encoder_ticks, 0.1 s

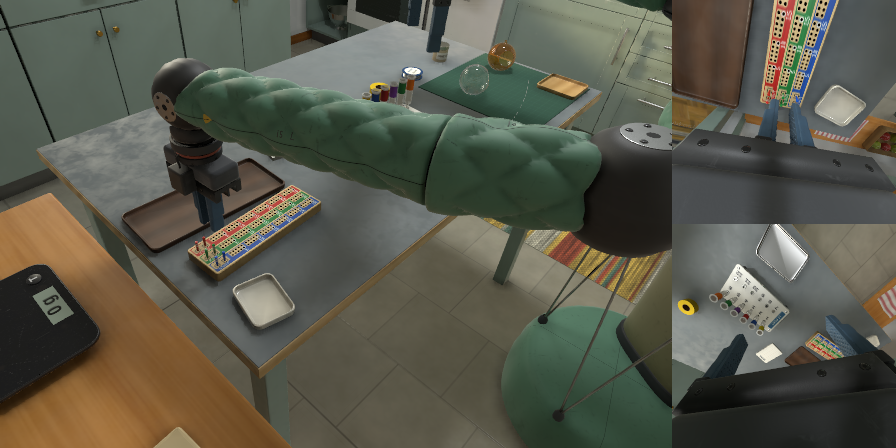R joints 102 51 -85 119 103 -99 68, 656 -201 1098, 0 0 -100, 0 100 0, 110. L joints 90 11 -95 50 93 -86 81, 1028 13 892, 0 0 -100, -66 75 1, 16. Torso joints 598. Camera 941 592 1386, -14 -73 -66, -99 15 4
3212,2633,1079,3397,3222,923,2827,110,3072,2168,967,2620,3104,1071,2969,16,598

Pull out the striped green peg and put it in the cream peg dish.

3212,2633,1079,3397,3222,924,2827,110,3067,2166,967,2617,3099,1078,2967,16,598
